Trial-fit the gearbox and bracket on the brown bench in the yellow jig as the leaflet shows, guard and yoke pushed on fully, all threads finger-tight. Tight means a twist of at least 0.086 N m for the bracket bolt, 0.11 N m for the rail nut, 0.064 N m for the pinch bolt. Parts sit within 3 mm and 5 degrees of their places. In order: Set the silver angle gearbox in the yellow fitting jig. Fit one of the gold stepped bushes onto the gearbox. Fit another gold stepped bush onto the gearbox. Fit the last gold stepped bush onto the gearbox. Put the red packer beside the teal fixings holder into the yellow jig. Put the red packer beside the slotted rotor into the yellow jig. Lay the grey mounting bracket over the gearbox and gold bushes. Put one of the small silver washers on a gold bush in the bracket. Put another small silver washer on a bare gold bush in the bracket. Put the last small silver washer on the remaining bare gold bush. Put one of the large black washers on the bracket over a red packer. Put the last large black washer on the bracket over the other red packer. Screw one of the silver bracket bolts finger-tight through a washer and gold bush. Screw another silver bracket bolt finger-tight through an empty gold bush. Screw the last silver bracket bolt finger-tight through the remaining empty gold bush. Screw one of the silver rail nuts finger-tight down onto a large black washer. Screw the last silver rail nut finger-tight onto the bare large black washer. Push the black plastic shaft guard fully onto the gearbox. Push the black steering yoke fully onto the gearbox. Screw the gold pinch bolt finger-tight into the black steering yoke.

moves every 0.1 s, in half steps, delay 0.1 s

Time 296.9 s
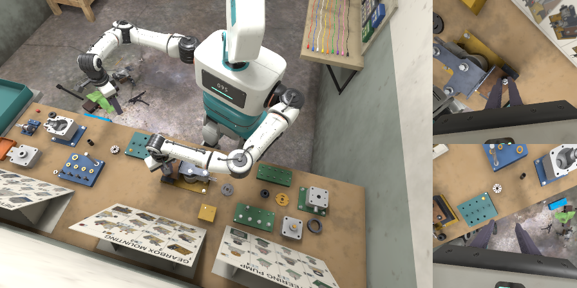C562 R394724410500600500432500574060e402680480 L454759347500600500416500445016e527689329

L500500500500590500500e502494499
L500500500500610500500
L500500500500616500500
L500500500500616500500e503496498
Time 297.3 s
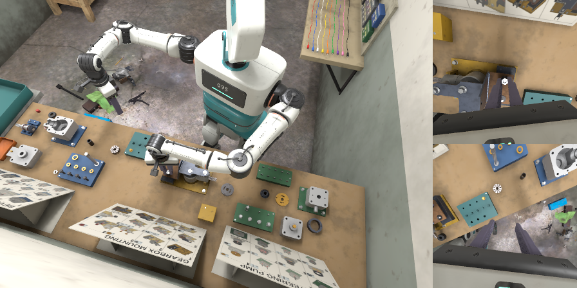C562 R394724410500600500432500574060e402679480 L454759347500600500400500509016e527688329

L500500500500616500500
L497500499500616500500
L497500499500616500500e500494500
L498500501500616500500
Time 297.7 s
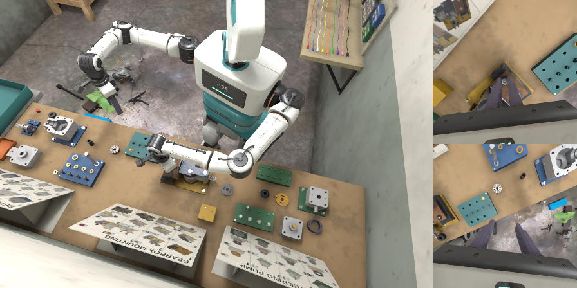C562 R394724410500600500432500574060e402679480 L454759347500600500443500582016e527688329

L498500501500616500500
L498500501500616500500
L497500502500616500500e498494501
L497500502500616500500
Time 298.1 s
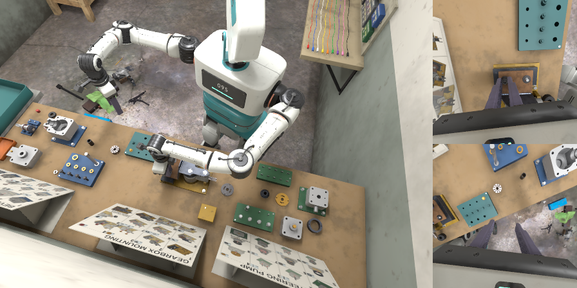C562 R394724409500600500432500574060e402679480 L454759347500600500526500597016e527687329

L497500502500616500500
L498500504500616500500e498496501
L498500504500616500500
L498500504502618499500
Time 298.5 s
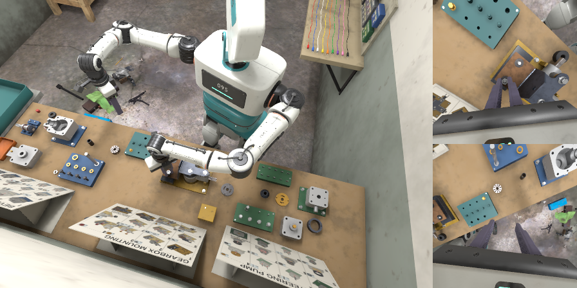C562 R394724409500600500432500574060e402680480 L454759347500600499591500542016e527686329

L498500504502618499500
L498500504500616500500e498498501
L500500504500616500500
L500500504502616499500e500492500
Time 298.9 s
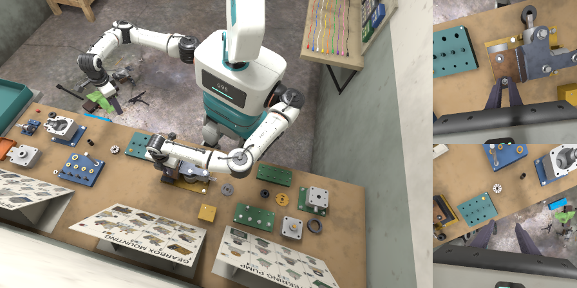C562 R394724409500600500432500574060e402679480 L454759347500600499591500458016e527686329

L500500504502616499500
L500500504500616500500
L502500503502608499500
L502500503502568499500
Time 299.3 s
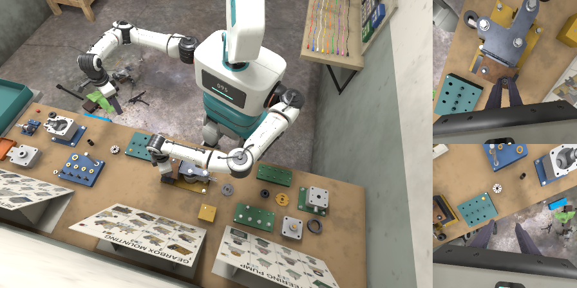C562 R394724409500600500432500574060e402680480 L454759347500600499526500404016e527686329

hold
L501500502500504500500
hold
L501500502502500499510
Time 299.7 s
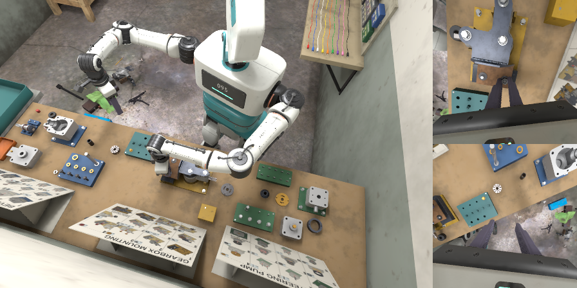C562 R394724409500600500432500574060e402680480 L454759347500600500506500400016e527686329

hold
hold
hold
hold
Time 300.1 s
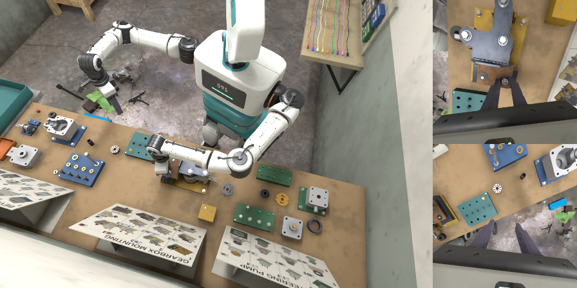C562 R394724410500600500432500574060e402680480 L454759347500600500506500400026e527686329

hold
L500500500500492500500
L500500500500452500500e502492499
L500500500500408500500
L502500499500388500500
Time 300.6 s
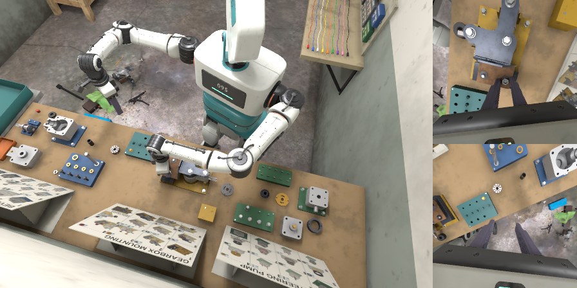C562 R394724410500600500432500574060e402680480 L454759347500600500521500402026e527686329

L502500499500384500500
L500500500499384498500e501498502
L498500501499384498500
L498502501500384500500
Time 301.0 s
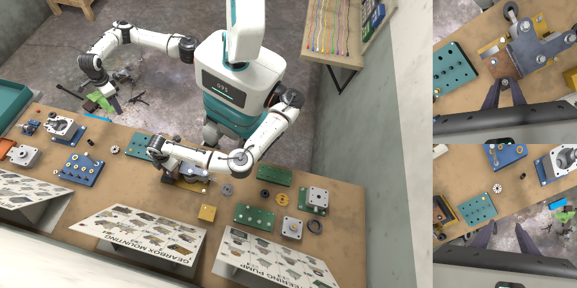C562 R394724409500600500432500574060e402679481 L454759347500600500588500452026e527686329

L500502500500384500500e503502498
L501498497500384500500
L500498500500384500500
L500500500500384500500e500500500
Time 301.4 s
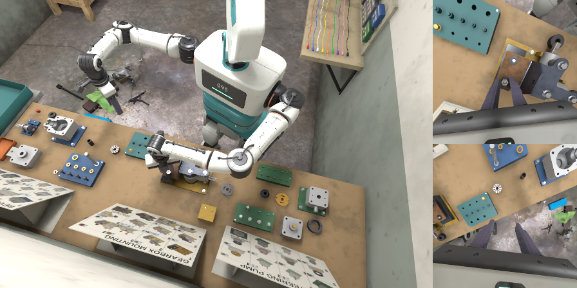C562 R394724410500600500432500574060e402680480 L454759347500600500593500537026e527686329

L500502500499384498500
L500500500500384500500
L500500500500384500500e502498499
L500500500500384500500
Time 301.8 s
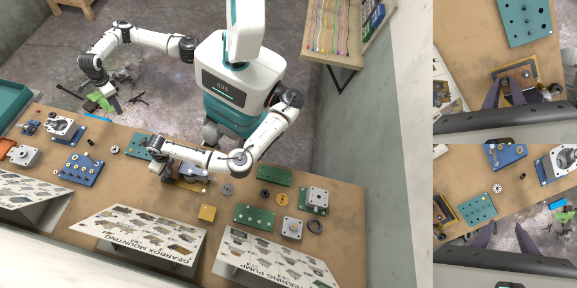C562 R394724410500600500432500574060e402679480 L454759347500600500532500595026e527687329

L498498501500384500500
L500500500500384500500
L502500499500384500500e502500499
L500500500500384500500
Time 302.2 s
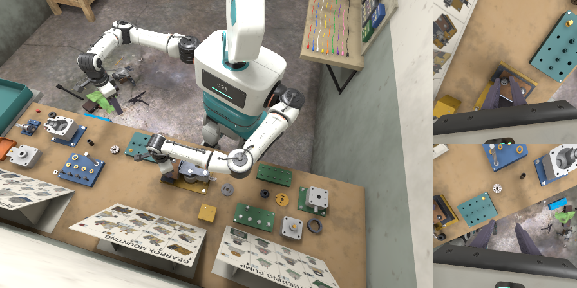C562 R394724410500600500432500574060e402680480 L454759347500600500448500585026e527688329

L500500500500384500500
L500500500500386500500e498502501
L500500500500386500500
L500500500501384502500
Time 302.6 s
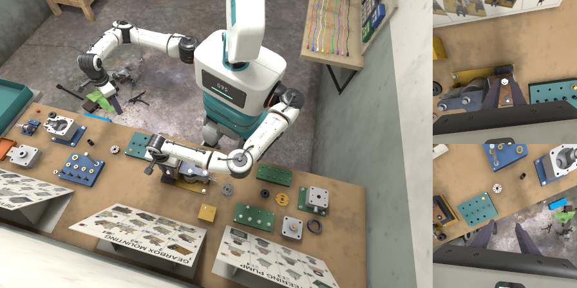C562 R394724410500600500432500574060e402680480 L454759347500600500401500515026e527688329

L500500500501392502500e503504498
L500500500500432500500
hold
L501502502500496500500
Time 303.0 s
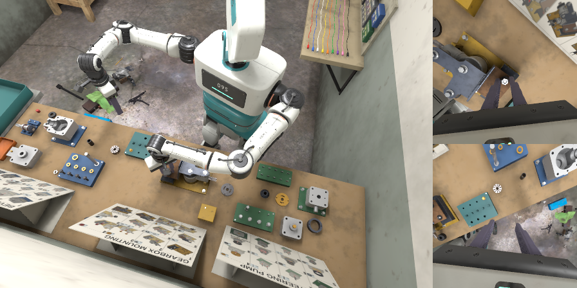C562 R394724409500600500432500574060e402679480 L454759347500600500416500446026e527689329

hold
L500500500
L499500498500500500474
hold
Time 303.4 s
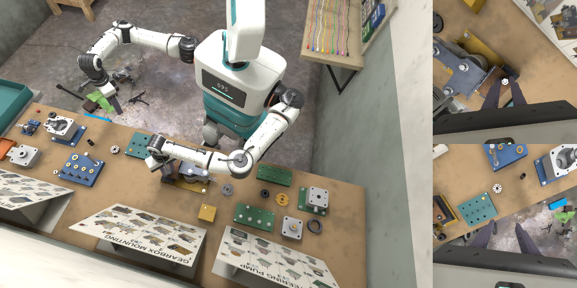C562 R394724410500600500432500574060e402679481 L454759347500600500417500444026e527689329

L500500500
hold
hold
hold
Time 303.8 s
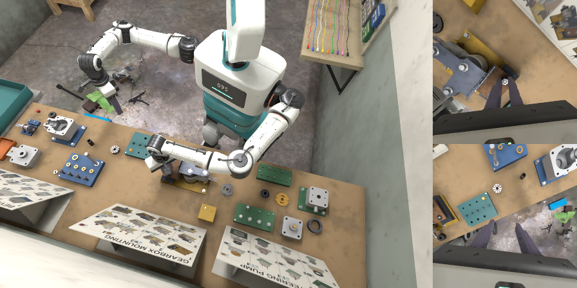C562 R394724410500600500432500574060e402679481 L454759347500600500417500444016e527689329

L500500500500510500500
L500500500500550500500
L500500500500592500500e502496499
L500500500500610500500
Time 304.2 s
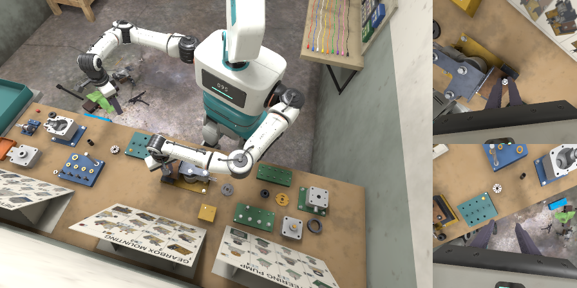C562 R394724410500600500432500574060e402679481 L454759347500600500409500458016e527689329

L500500500500614500500
L500500500500616500500e496492500
L498500501500616500500
L498500501500616500500
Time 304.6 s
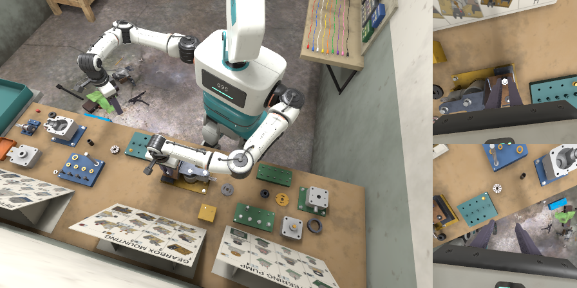C562 R394724410500600500432500574060e402680480 L454759347500600500409500540016e527688329

L498500501500618500500
L498500501500618500500e498494501
L498500501500616500500
L498500501500616500500
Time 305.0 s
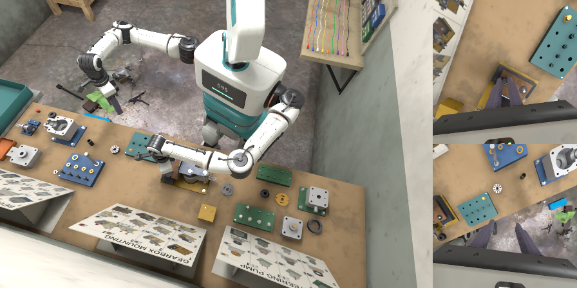C562 R394724409500600500432500574060e402680480 L454759347500600500473500596016e527687329

L498500501500616500500e498498501
L498500501500616500500
L498500501500616500500
L499500503500616500500e500496500
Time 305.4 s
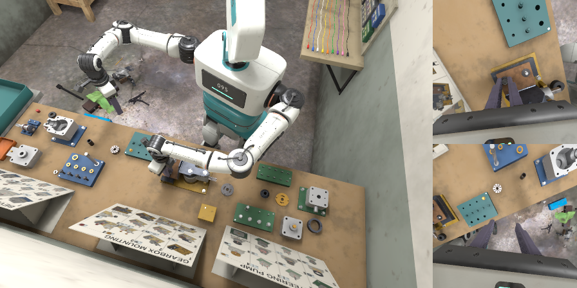C562 R394724409500600500432500574060e402679480 L454759347500600500556500583016e527687329

L499500503500616500500
L499500503500616500500
L499500503500616500500e498498501
L499500503500616500500
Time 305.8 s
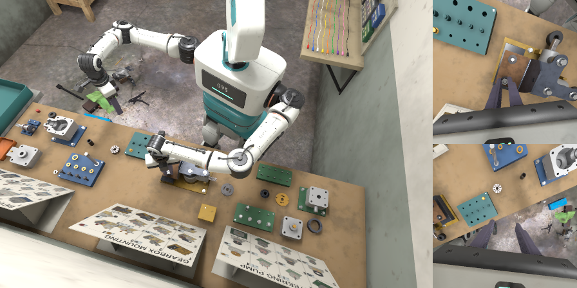C562 R394724410500600500432500574060e402680480 L454759347500600500599500510016e527687329

L499500503500616500500
L499500503500616500500e500498500
L499500503500618500500
L499500503500618500500
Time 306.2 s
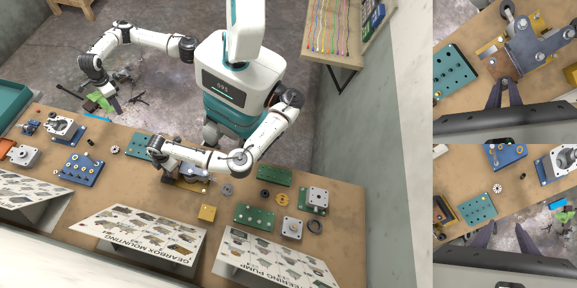C562 R394724409500600500432500574060e402679480 L454759347500600500572500431016e527686329

L501500502502608499500e500498500
L501500502502568499500
hold
hold
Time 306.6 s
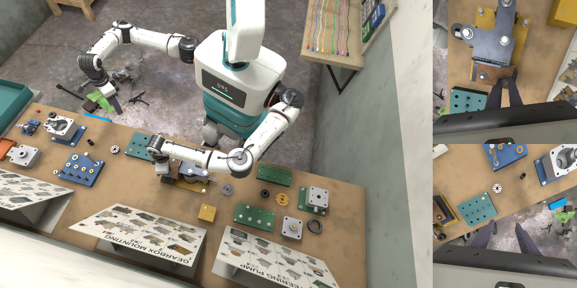C562 R394724410500600500432500574060e402679481 L454759347500600500507500400016e527686329

L501500502500500500500
hold
hold
L501500502500500500510
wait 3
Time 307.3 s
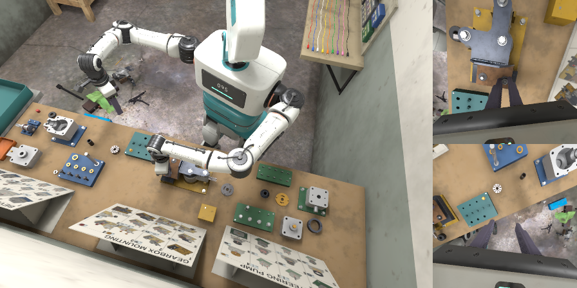C562 R394724409500600500432500574060e402679480 L454759347500600500506500400021e527686329

L499500498500490500500
L499500498500450500500
L500500500500408500500e500498500
L500500500500388500500
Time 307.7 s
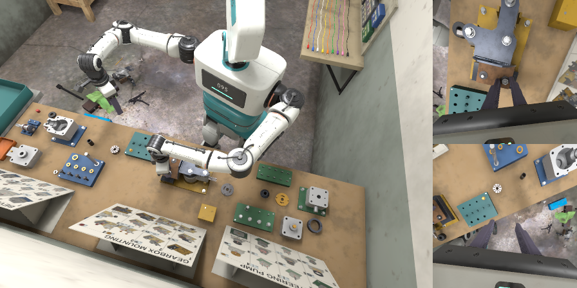C562 R394724410500600500432500574060e402679480 L454759347500600500521500402026e527686329

L500500500500386500500
L500500500500384500500e500500500
L500500500500384500500
L500498500500384500500
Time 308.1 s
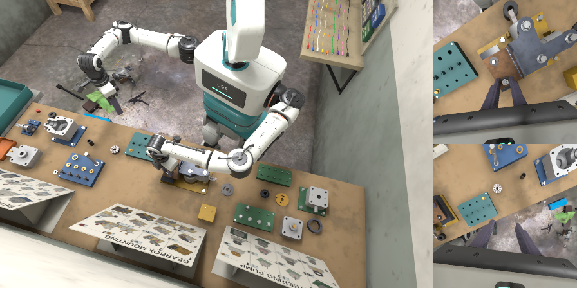C562 R394724410500600500432500574060e402680480 L454759347500600500588500452026e527686329

L502500499500384500500e502500499
L500500500500384500500
L500500500500384500500
L500500500500384500500e500500500
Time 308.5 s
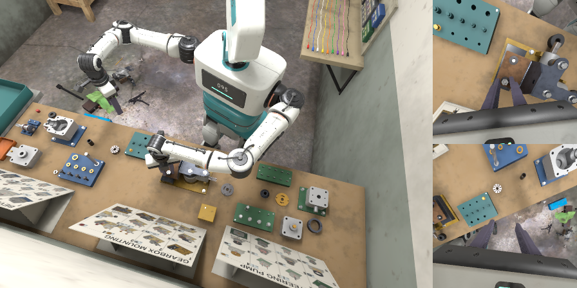C562 R394724409500600500432500574060e402679480 L454759347500600500593500536026e527686329

L500500500500384500500
L500500500500384500500
L500500500500384500500e498500501
L500500500500384500500
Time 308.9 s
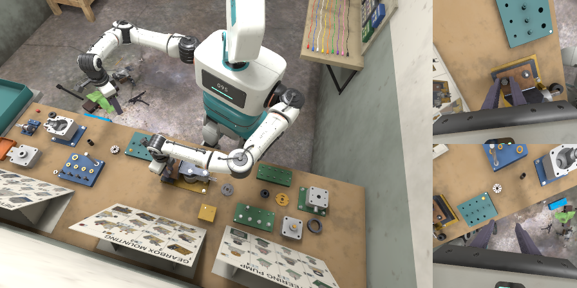C562 R394724410500600500432500574060e402680480 L454759347500600500532500595026e527687329

L500500500500384500500
L500500500502384499500e498500501
L500500500500384500500
L500500500500384500500
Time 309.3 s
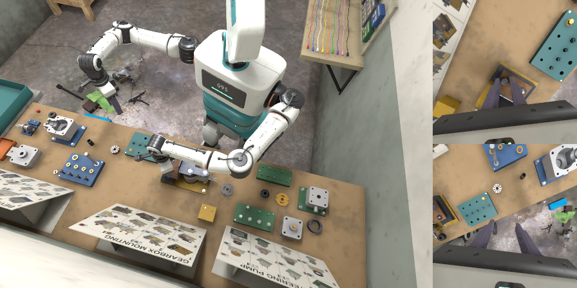C562 R394724410500600500432500574060e402680480 L454759347500600500448500585026e527687329

L500500500500386500500
L500500500500384500500e500500500
L500500500500384500500
L500500500500384500500
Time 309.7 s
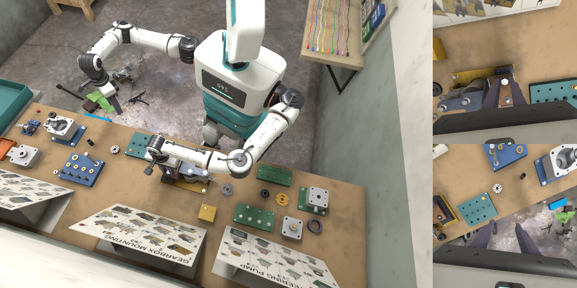C562 R394724410500600500432500574060e402680480 L454759347500600500401500515026e527688329

L500500500500392500500e500502500
L500500500500432500500
hold
hold
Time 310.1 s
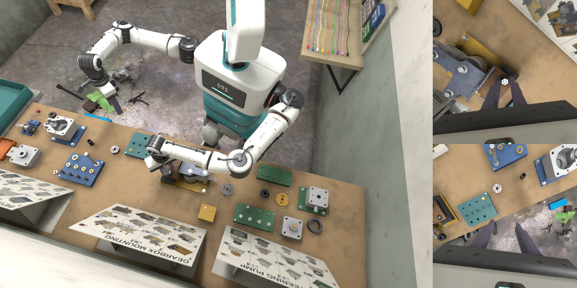C562 R394724410500600500432500574060e402680480 L454759347501600500416501446026e527688329

hold
L500500500500500500474
hold
hold
hold
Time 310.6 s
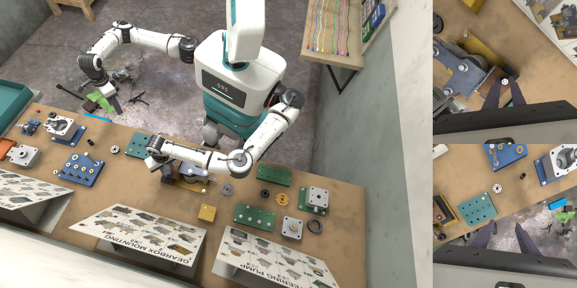C562 R394724410500600500432500574060e402680480 L454759347501600500417500445016e527688329

hold
hold
L500500500500526500500
L500500500500570500500
L500500500500602500500
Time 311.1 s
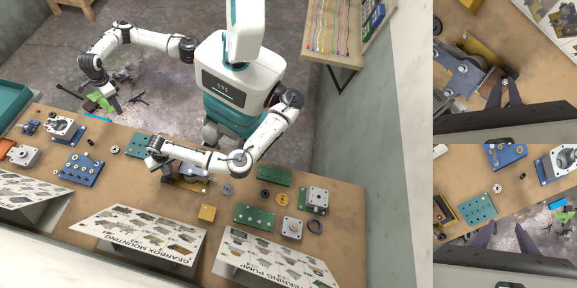C562 R394724410500600500432500574060e402680480 L454759347501600500413501451016e527689329

L500500500501612502500e499494498
L500500500501612502500
L500500500500612500500
L498500501500614500500e498492501
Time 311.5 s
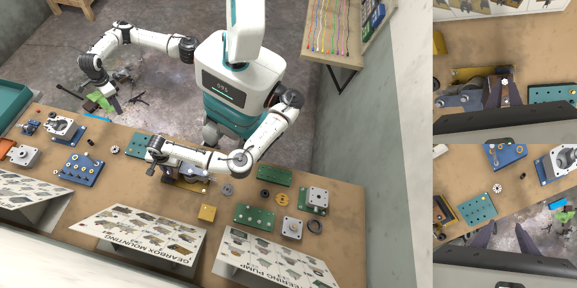C562 R394724410500600500432500574060e402680480 L454759347500600500404500528016e527688329

L498500501500614500500
L498500501500612500500
L498500501500612500500
L498500501500614500500e498496501
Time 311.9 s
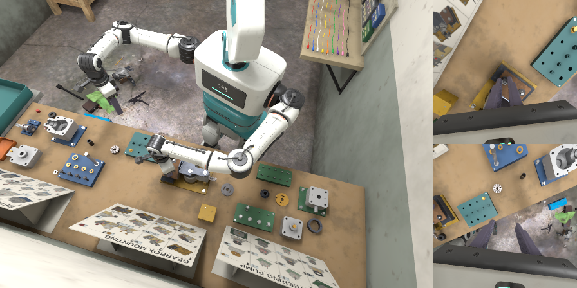C562 R394724409500600500432500574060e402680480 L454759347500600500458500591016e527687329

L498500501500614500500
L498500501500614500500
L498500501500614500500e500496500
L499500503500612500500
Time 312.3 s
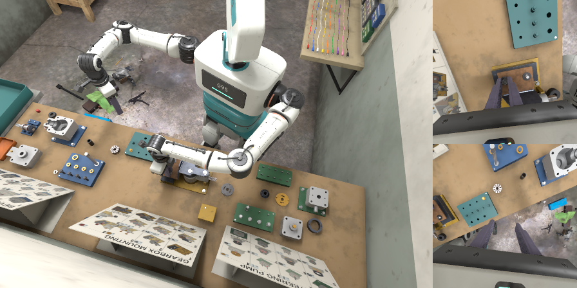C562 R394724409500600500432500574060e402680480 L454759347500600500541500591016e527687329

L499500503500612500500
L499500503502614499500e498500501
L499500503502614499500
L499500503500614500500e500496500
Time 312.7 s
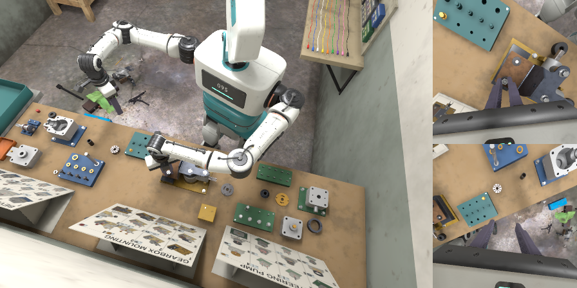C562 R394724410500600500432500574060e402680480 L454759347500600500596500529016e527687329

L499500503500612500500
L499500503502612499500
L499500503502614499500e498500501
L499500503500614500500
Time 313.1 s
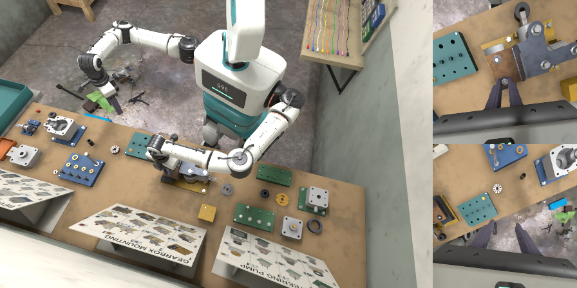C562 R394724409500600500432500574060e402679480 L454759347500600500585500448016e527686329

L499500503500614500500
L501500502502588499500e500496500
L501500502502542499500
L501500502500512500500
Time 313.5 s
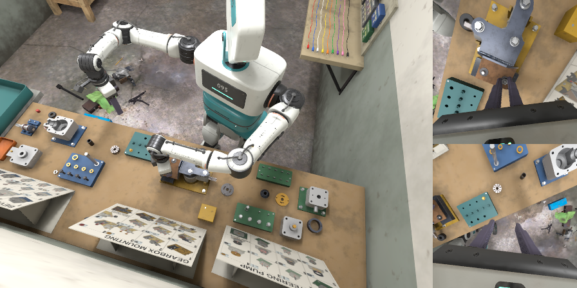C562 R394724409500600500432500574060e402680480 L454759347500600500524500403016e527686329

hold
hold
L501500502500502500512
hold
hold
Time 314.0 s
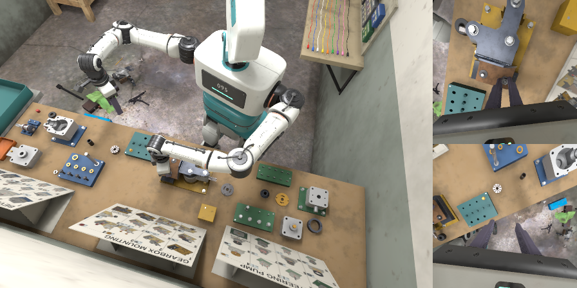C562 R394724409500600500432500574060e402680480 L454759347500600500520500402016e527686329

hold
hold
hold
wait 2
L500488500
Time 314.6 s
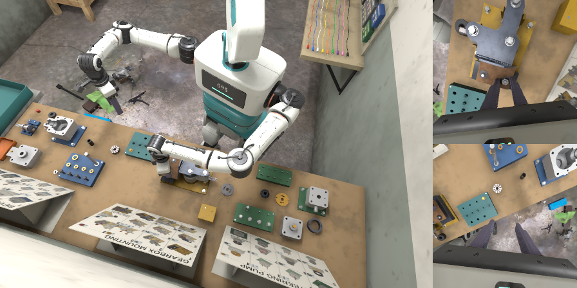C562 R394724410500600500432500574060e402680480 L454759347500600500519500402028e527686329

L500470500
L500440500
L500418500
L505404497500496500500
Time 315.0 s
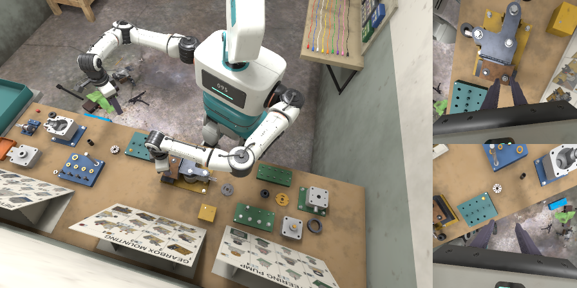C562 R394724410500600500432500574060e402680480 L454750347500600500519500402028e527682328

L516406492500492500532e515446493
L536432482502484499500
L559462470501474497500
L577482461500464500500
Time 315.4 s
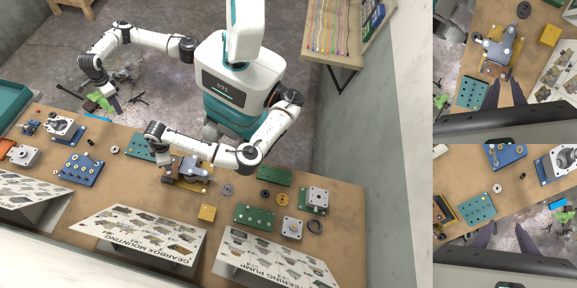C562 R394724410500600500432500574060e402680480 L460733345500600500528500404033e531672326

L589488453500456500500
L595492452502454499500e595496459
L595494452501454497500e597492467
L595494452501454497500
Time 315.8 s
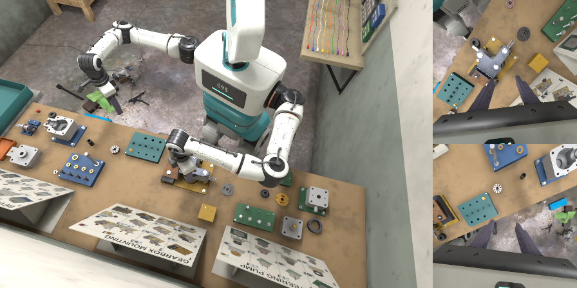C562 R394724409500600500432500574060e402680480 L479730334499600500557500418060e549671317

L595494452501454497500
L594492450502456499500
L597492451500456500500
L597492451499454498500e596498503
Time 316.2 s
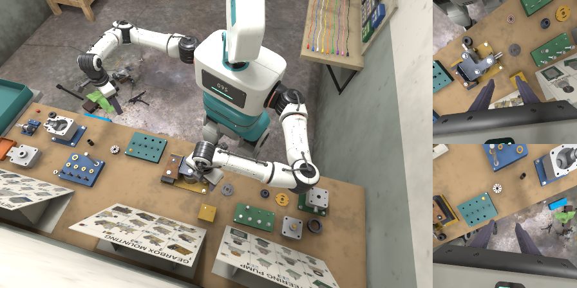C562 R394724410500600500432500574060e402680480 L500729324499600500582501442060e571672312

L595492452501454497500e594496509
L593492453501456497500e590502514
L595492452501456497500e588506520
L595492452499454498500e584508525
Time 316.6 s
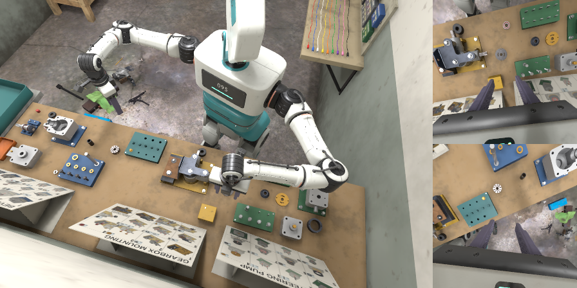C562 R394724410500600500432500574060e402679481 L521727313500600500596500473060e593672314

L595492452500454500500e580510530
L594492450500456500500e575510533
L592492451499456498500e566508534
L587492454501458497500e553506531
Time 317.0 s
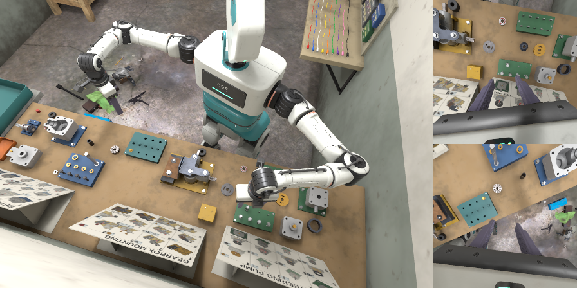C562 R394724410500600500432500574060e402679481 L542725302499600500600501508060e611674320

L579494460501462497500
L557496471499474498500
L536496482499484498500
L516498492500492500500
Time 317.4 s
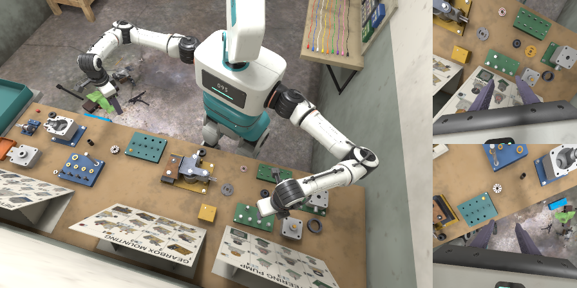C562 R394724410500600500432500574060e402680480 L557724295500600500595500532060e621676327

hold
hold
hold
hold
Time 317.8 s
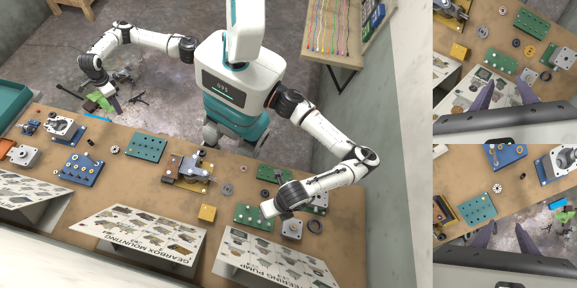C562 R394724410500600500432500574060e402680480 L558724294500600500594500534060e622676328

hold
B495500493
B486500481
L499498503 B476501467
R500498507 B468501455
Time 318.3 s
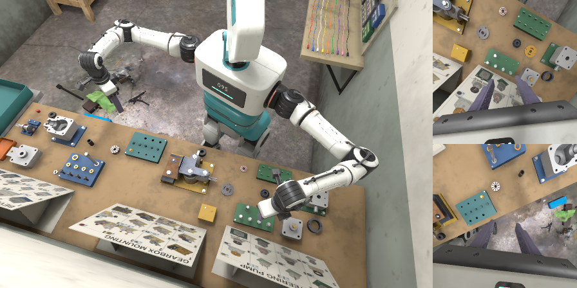C562 R395724414500600501434500575060e405680486 L555724295500600500595500532060e621676327

B460502445
L498500501 B454503436
B450503430
L500500500 B448503427
